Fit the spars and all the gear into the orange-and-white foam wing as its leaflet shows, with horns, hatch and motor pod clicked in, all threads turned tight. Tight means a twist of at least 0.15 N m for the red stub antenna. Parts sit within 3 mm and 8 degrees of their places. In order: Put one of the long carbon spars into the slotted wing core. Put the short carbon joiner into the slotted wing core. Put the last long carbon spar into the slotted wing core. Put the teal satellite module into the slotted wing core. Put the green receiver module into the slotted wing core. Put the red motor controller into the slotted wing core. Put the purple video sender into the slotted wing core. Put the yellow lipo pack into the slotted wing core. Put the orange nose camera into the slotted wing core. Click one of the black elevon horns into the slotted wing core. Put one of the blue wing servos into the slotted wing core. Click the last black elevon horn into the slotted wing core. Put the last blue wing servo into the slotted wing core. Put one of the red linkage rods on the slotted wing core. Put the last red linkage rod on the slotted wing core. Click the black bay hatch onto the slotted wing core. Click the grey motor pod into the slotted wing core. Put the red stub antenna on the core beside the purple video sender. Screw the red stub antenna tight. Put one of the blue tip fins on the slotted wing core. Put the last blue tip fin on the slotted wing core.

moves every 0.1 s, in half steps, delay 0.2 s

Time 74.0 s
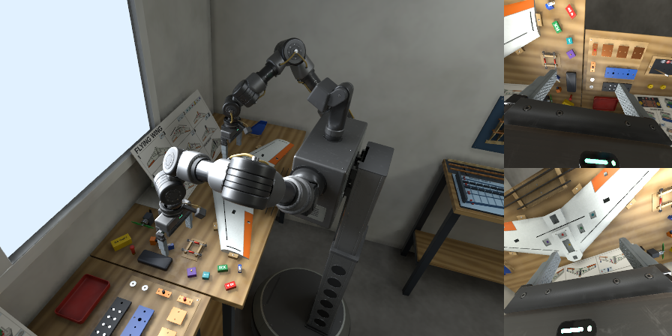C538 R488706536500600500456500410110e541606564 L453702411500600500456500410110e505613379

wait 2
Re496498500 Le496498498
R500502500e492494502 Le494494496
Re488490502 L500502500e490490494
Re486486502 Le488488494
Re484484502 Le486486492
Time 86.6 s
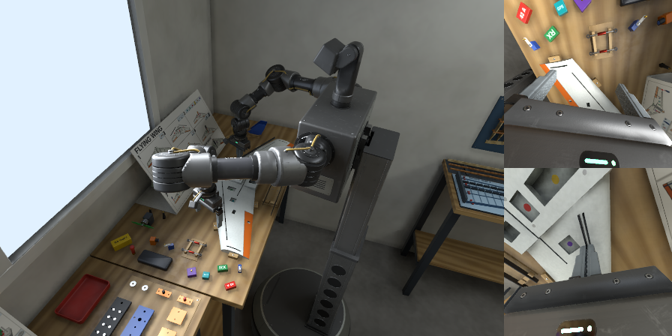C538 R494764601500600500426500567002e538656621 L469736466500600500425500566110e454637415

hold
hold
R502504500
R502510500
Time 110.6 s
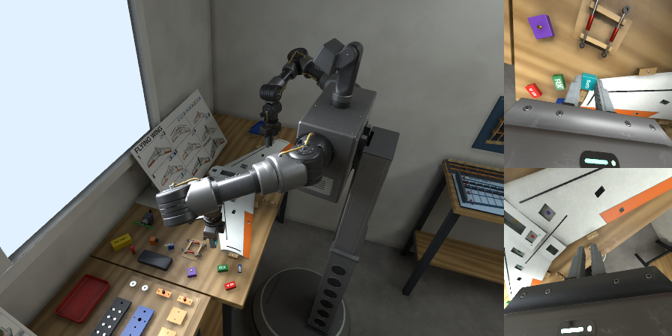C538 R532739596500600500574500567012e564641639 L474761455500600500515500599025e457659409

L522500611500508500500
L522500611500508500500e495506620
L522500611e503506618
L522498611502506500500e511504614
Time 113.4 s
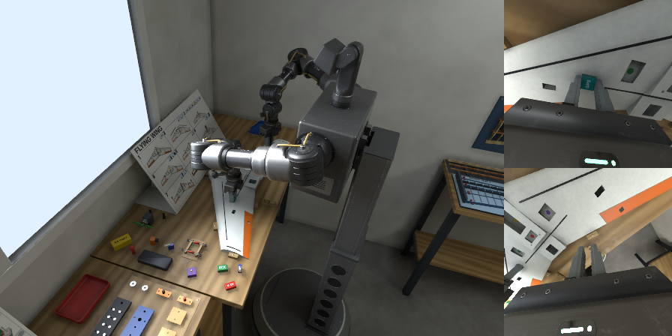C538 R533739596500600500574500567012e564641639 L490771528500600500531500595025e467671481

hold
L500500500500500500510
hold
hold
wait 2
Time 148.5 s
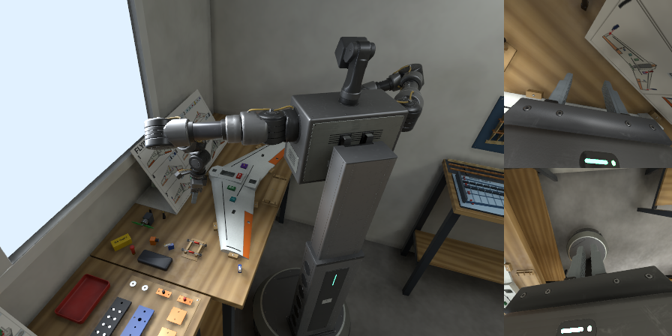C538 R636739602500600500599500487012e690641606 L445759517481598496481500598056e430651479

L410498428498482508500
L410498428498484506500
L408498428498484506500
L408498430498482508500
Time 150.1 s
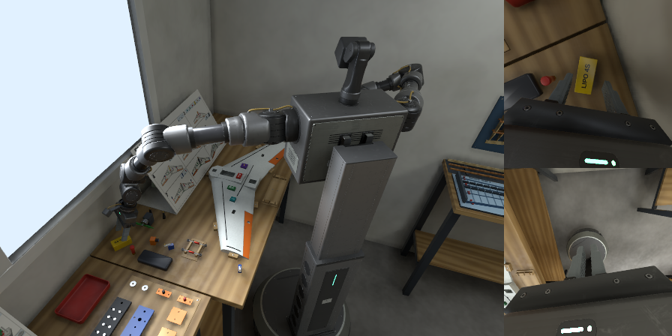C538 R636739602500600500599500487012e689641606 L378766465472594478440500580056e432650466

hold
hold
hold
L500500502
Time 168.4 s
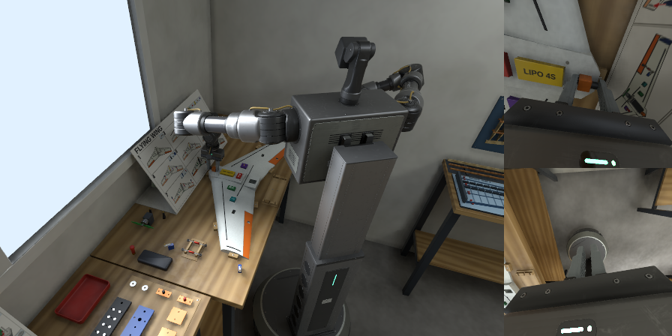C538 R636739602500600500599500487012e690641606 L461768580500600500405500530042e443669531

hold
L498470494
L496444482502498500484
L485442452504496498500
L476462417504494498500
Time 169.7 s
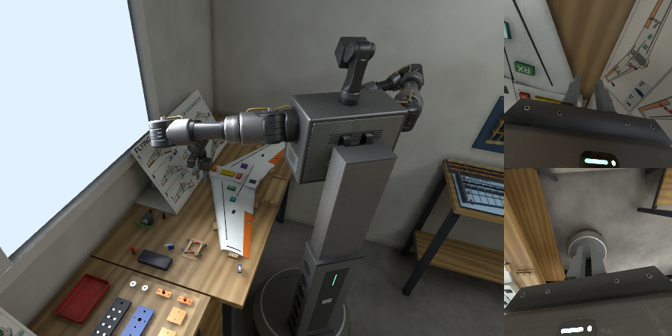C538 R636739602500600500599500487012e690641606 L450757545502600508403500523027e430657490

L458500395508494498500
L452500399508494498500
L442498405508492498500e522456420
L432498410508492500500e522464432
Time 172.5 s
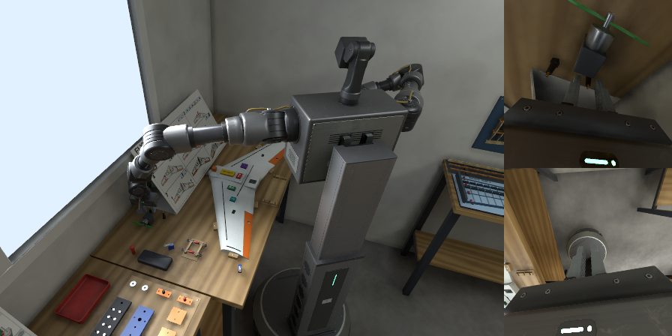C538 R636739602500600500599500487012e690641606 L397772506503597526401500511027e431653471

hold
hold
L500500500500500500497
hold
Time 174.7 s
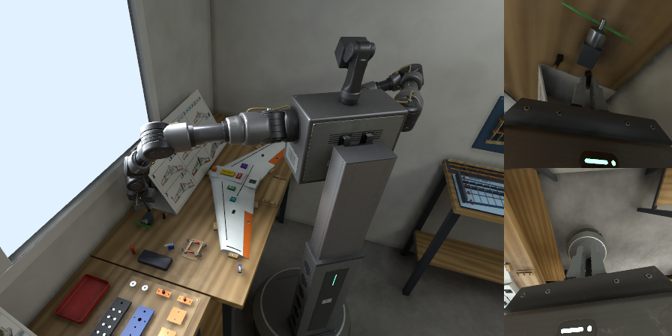C538 R636739602500600500599500487012e689641606 L397761503503597526401500511009e432646463

L561492451e523474447
L561514451e517482464
L555532459
L535550475
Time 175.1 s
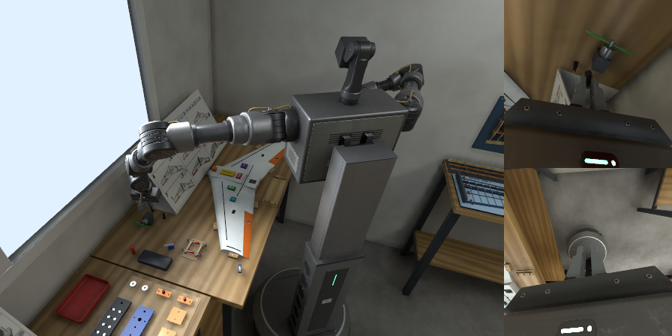C538 R636739602500600500599500487012e689641606 L404754496503597526401500511009e436638452

L514562490
L500558500
L498546500
L500534500
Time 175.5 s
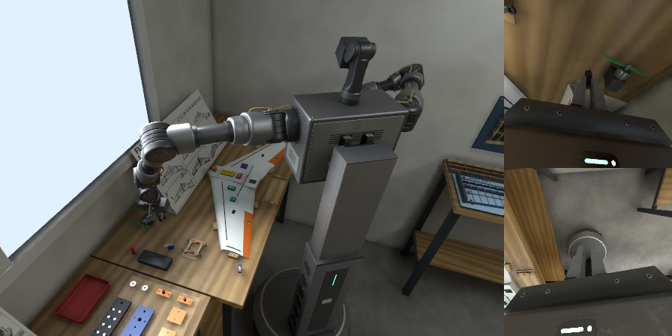C538 R636739602500600500599500487012e690641606 L413763489503597526401500511009e436640452

L502524498500500502511
L502512498
hold
hold
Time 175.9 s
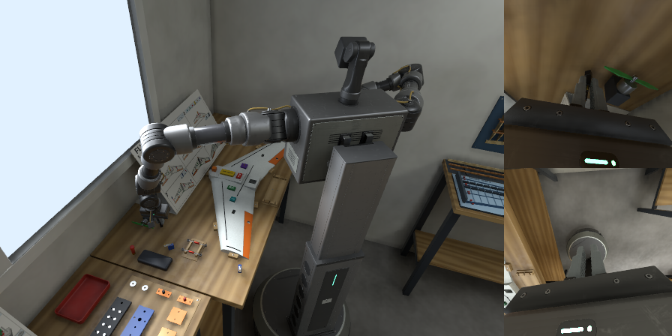C538 R636739602500600500599500487012e690641606 L413771489503597526401500511010e434645458

hold
L500500500
hold
hold
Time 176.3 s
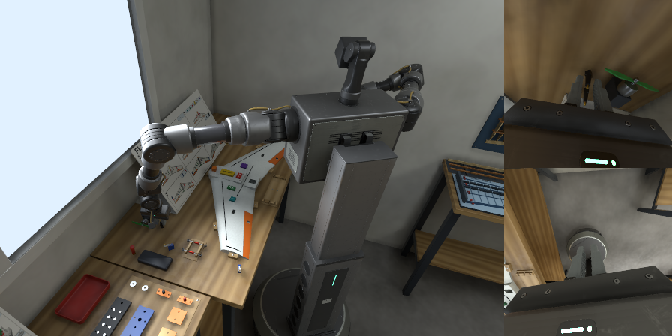C538 R636739602500600500599500487012e690641606 L413772489503597526401500511020e434646459

L500474494
L498452488498504500512
L500454486492516500500
L502474490486530502500
L504488498482540504500
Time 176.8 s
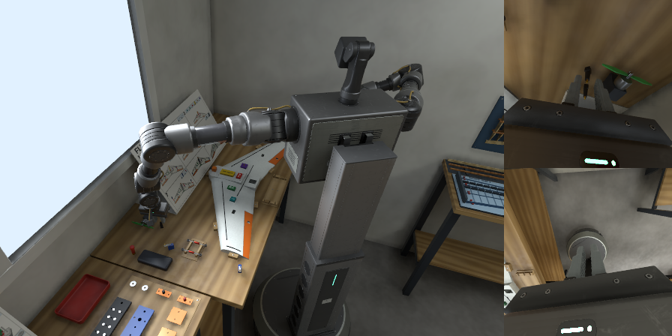C538 R636739602500600500599500487012e689641606 L413767488503597525401500511025e435642455

L502492502480546506500
L506494504478552507500
L508496506476556511500
L510498506478558513500
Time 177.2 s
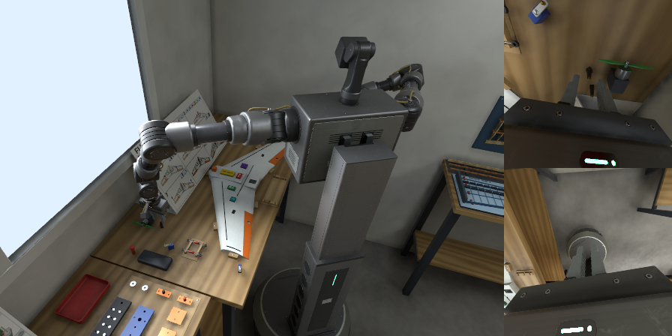C538 R636739602500600500599500487012e690641606 L413763487505599512408500540032e435640455

L508498508480558518500
L506500508482556518500
L504500510484550518500
L502502508488544516500
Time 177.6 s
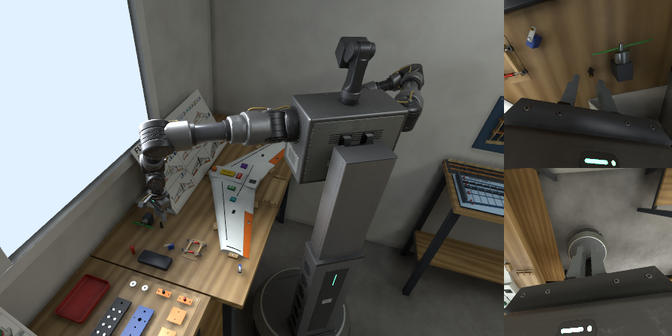C538 R636739602500600500599500487012e689641606 L415763487498600498428500569032e434641459

L502504506490536514500
L500502504494522508500
L500500502498508504500
hold
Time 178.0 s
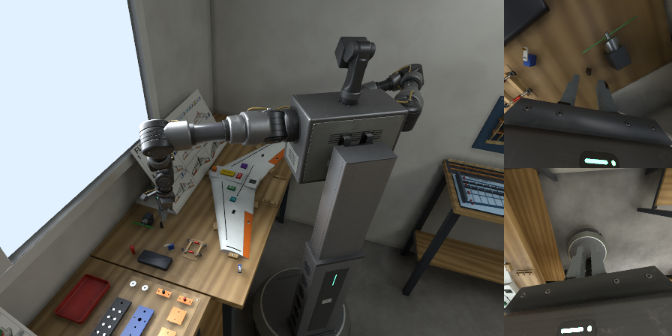C538 R636739602500600500599500487012e689641606 L416763489484598491455500589032e433642461

hold
hold
L496520498500496500500
L494540498500492500500
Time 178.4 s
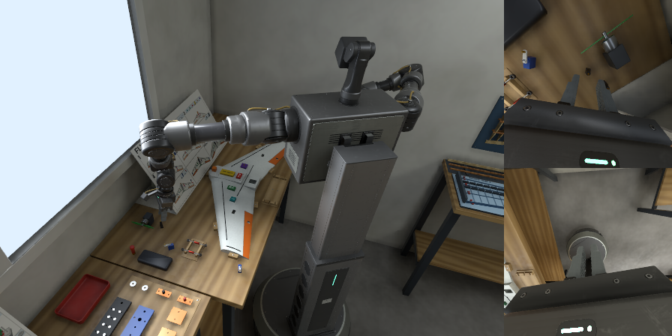C538 R636739602500600500599500487012e689641606 L415763489483598491456500590032e433643462

L492550496
L492548496
L492542496
L494530496
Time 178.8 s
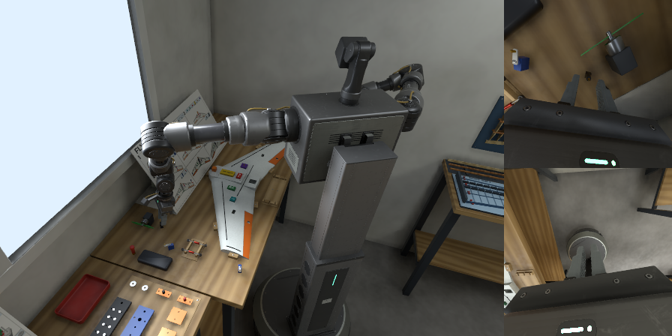C538 R636739602500600500599500487012e690641606 L414770489483598491453500588032e432647465

L498516498
hold
hold
L500500500500500500468
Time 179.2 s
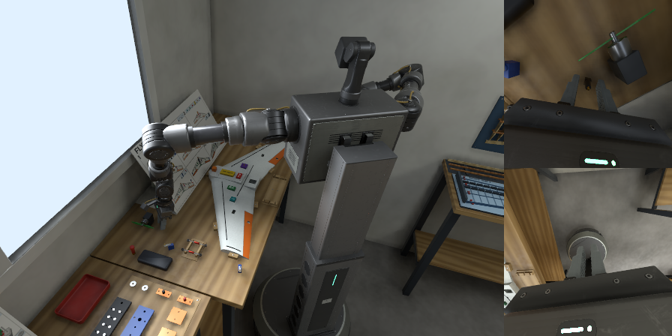C538 R636739602500600500599500487012e690641606 L413776488483598491453500588032e431651469

hold
hold
hold
hold
hold
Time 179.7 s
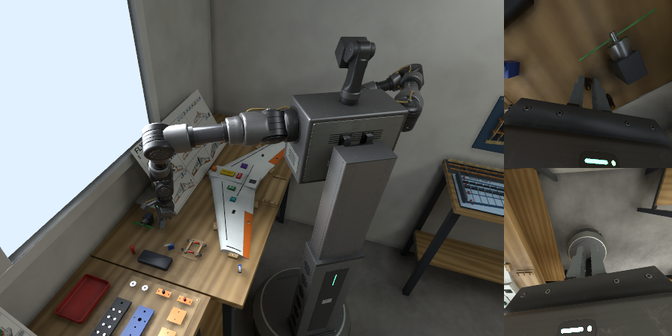C538 R636739602500600500599500487012e690641606 L413776488483598491453500588011e431651469

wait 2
L510468506500502500500
L522440516500504500500
L541428537500508500500
L563438557500512500500
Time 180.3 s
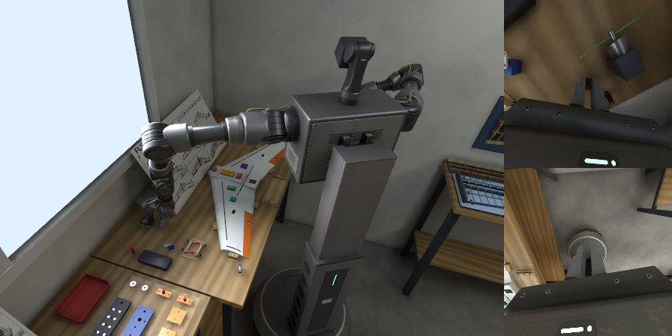C538 R636739602500600500599500487012e690641606 L414772489483598491454500589011e431650468

L574456574500514500500
L578474580500514500500
L582488586500514498500
L582494586500514498500
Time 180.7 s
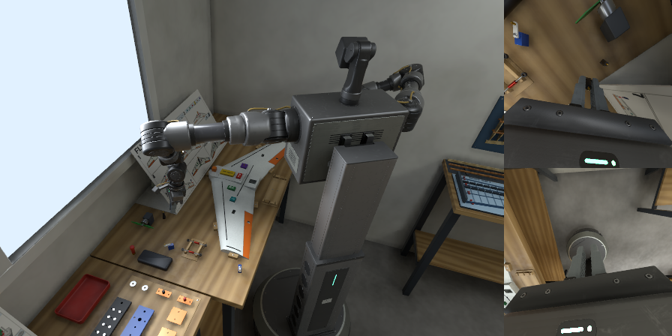C538 R636739602500600500599500487012e689641606 L427761500482598493461500592011e432645465

L582496584500514500500
L582498584500512500500
L584500584500512500500e502556604
L582500586500514500500e505550612
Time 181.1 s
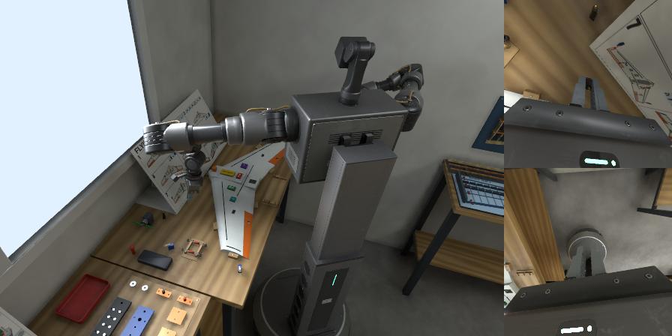C538 R636739602500600500599500487012e689641606 L443760517482598495470500595011e430653476

L582500584500514500500e513542622
L584502584498514500500e521534635
L584500584500514500500e531512647
L584500584500514500500e541496653
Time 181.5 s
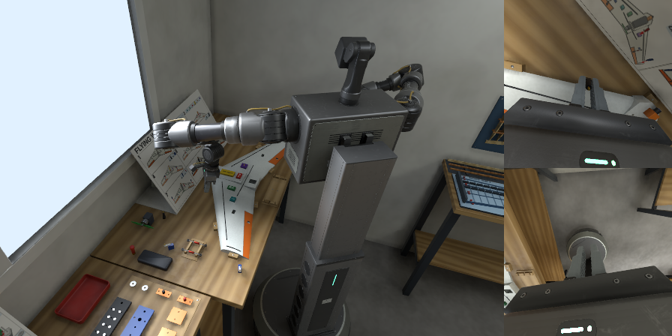C538 R636739602500600500599500487012e689641606 L460760533482598496479500598011e431663498

L582498584500514500500e553484651
L582498584498514500500e565476650
L582498582500514500500e573472638
L584500582500514500500e583472630
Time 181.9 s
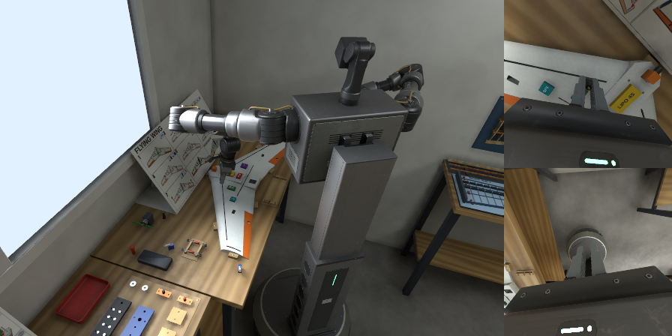C538 R636739602500600500599500487012e689642606 L477760550481598498488500599011e439664527

L584500584500514500500e585480612
L582498584500514500500
L582498584500514500500
L582500582500514500500
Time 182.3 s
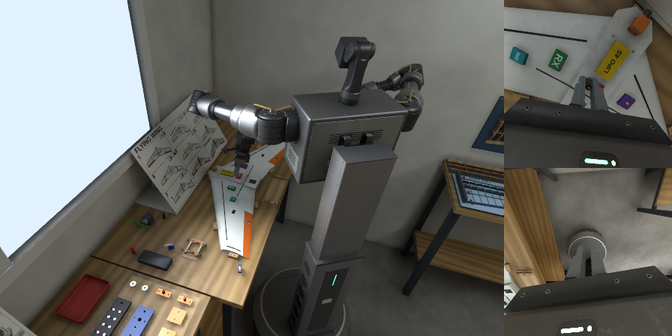C538 R636739602500600500599500487012e689641606 L493760566481598499498500600011e456659553

L584500584502514500500
L582500582502514500500
L584498584502514500500e589500552
L584500584500514500500e593498548
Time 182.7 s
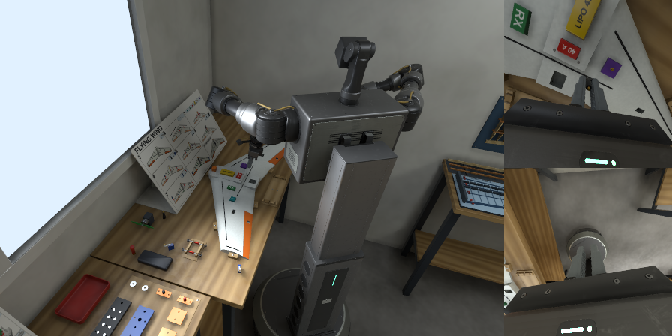C538 R636739602500600500599500487012e689641606 L510760583480598501507500600011e472660567

L582500584500514500500e595500542
L582502584500514498500e595502536
L582506584502514498500e597502530
L582512582502514500500
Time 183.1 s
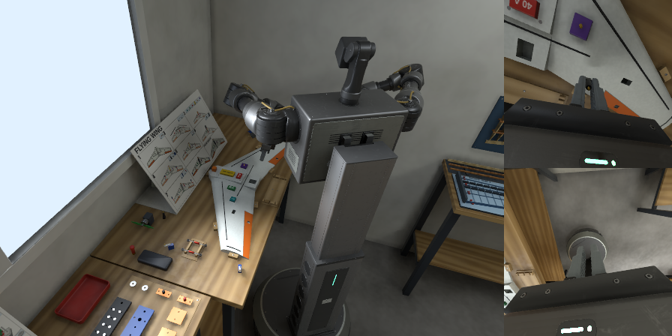C538 R636739602500600500599500487012e689641606 L525760597481598502516501599011e491660576

L576522576502514500500
L566534568502512500500
L547544549502510500500
L527546529502508500500
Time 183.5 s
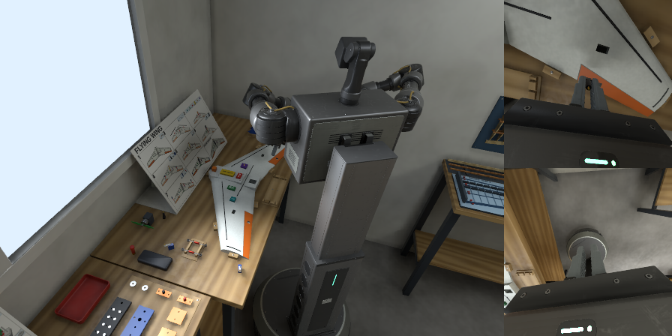C538 R636739602500600500599500487012e689641606 L541762613481598504525501597011e512662581

L510534510
L500514502
hold
hold
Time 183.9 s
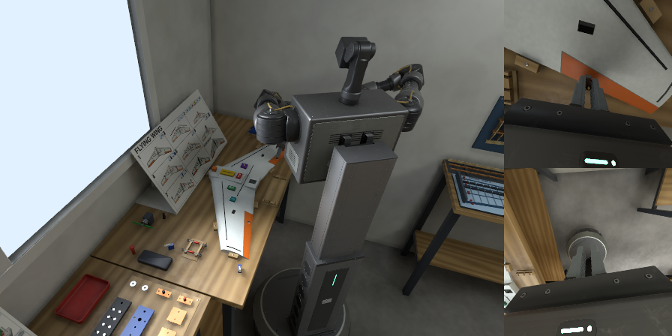C538 R636739602500600500599500487012e689642606 L548771620482598506530500595011e525669580

hold
L500504500
L498506500
L498508500
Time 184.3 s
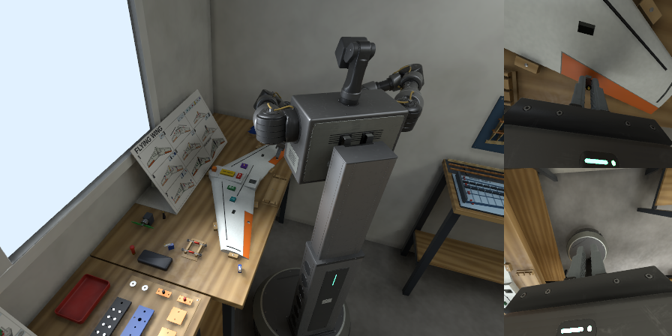C538 R636739602500600500599500487012e690642606 L548771620482598506530500595011e525669580

L498508502
L498508500
L500508500
L500508500
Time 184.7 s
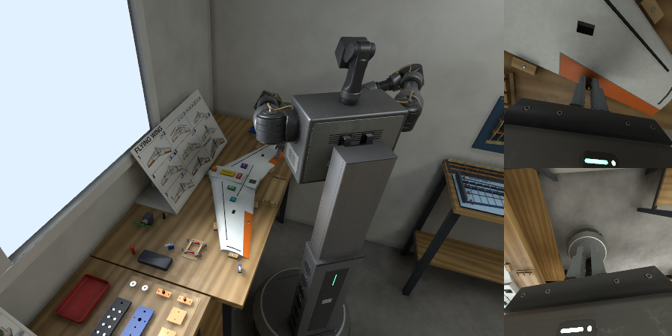C538 R636739602500600500599500487012e690642606 L548772620482598506530500595011e526670580

L500508500
L500508498
L500508498
L500506500
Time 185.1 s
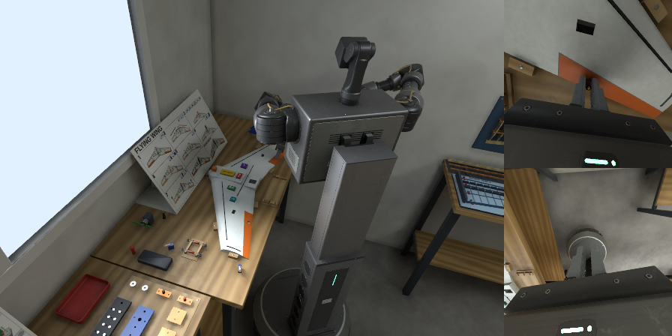C538 R636739602500600500599500487012e690642606 L548774620482598506530500595011e526671579

hold
hold
hold
L500506500
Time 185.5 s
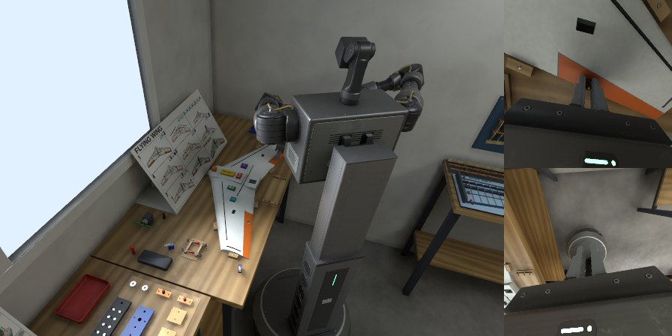C538 R636739602500600500599500487012e690641606 L548775620482598506530500595011e527672579

L498514500
L498520500
L498526500e506526492
L498524500500500500500e504526492
hold
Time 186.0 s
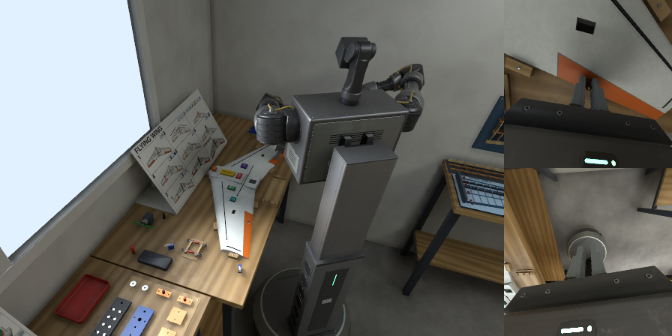C538 R636739602500600500599500487012e690641606 L548775620481598506530500595011e527673579

L498516500
L498508500
L498500500
L500494500
